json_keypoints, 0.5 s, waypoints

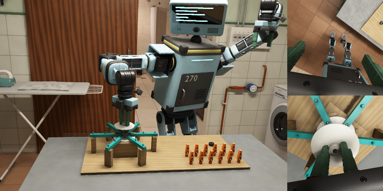R 338 -616 1018, 0 0 -100, 89 46 0, 22. L 404 154 1373, 0 0 -100, 0 -100 0, 110. Base. Camera 1293 -1052 1445, -84 47 -27, 47 88 4
{"right": {"points": [337.9, -616.4, 1137.6, 319.4, -626.2, 1017.6, 356.8, -606.6, 1017.7]}, "left": {"points": [404.2, 154.1, 1493.1, 404.5, 88.8, 1373.3, 404.1, 218.8, 1373.0]}, "base": [0.0, 0.0, 0.000]}

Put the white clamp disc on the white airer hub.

{"right": {"points": [338.9, -615.3, 1131.4, 330.3, -620.0, 1011.4, 348.0, -610.7, 1011.5]}, "left": {"points": [403.9, 154.1, 1493.2, 404.2, 88.8, 1373.4, 403.9, 218.8, 1373.1]}}
